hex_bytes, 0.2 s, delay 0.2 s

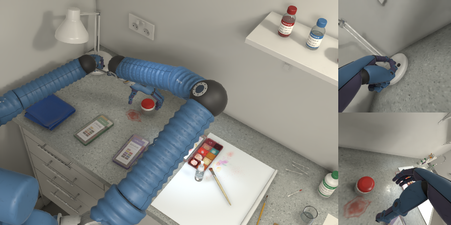R -10 1278 1180, 1 100 1, 100 0 -5, 100, tips 15 -16 142, 23 98 142, 6 99 142, -10 99 138. L -244 1374 1440, 1 98 21, -4 21 -98, 0, tips 35 -90 107, 29 -118 142, 5 -31 68, -9 -29 61. Camera 1410, 6 75 66, 100 -8 0

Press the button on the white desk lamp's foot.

80080080080080080024A80080080080080080080080080080080080080D809842800800800FFF800800800800800800800800800800800800
